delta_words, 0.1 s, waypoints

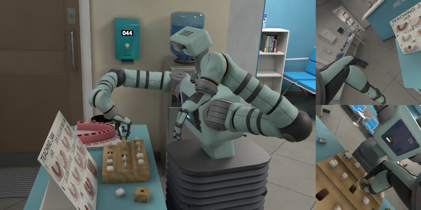R -129 599 1357, 0 100 -1, 98 0 21, 4, tips 13 27 104, 14 50 106, 6 37 53. L 96 376 907, 0 100 1, 69 0 73, 81, tips 13 10 103, 18 -89 104, 3 -90 105. Base. Camera 736, 1 32 95, 100 -3 0

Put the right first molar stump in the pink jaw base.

R left 12 up 23 away 16 ccw 9 close 4t502514495i502485494m500500500 L near 1 cw 1 B501500500
